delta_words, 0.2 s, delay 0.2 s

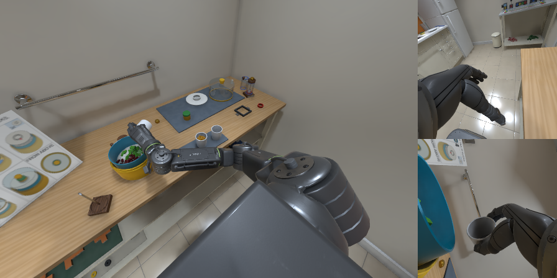R -281 413 403, -30 45 84, -69 -72 14, 50, tips 13 7 105, 20 71 105, 5 70 106, -8 36 47, -18 35 43. L -460 438 -91, -39 91 15, 24 -5 97, 81, tips 13 10 103, 18 -89 104, 3 -90 105, -11 -90 102, -24 -88 86. Base. Head -40 49. Camera 589, 0 75 66, 100 0 0

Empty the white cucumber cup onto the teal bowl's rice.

R right 40 down 16 away 2 tipnear 20 cw 6 tipleft 16 close 15t500522497i500489499m500490498r500499500l500500500 L right 0t500500500 B500500500
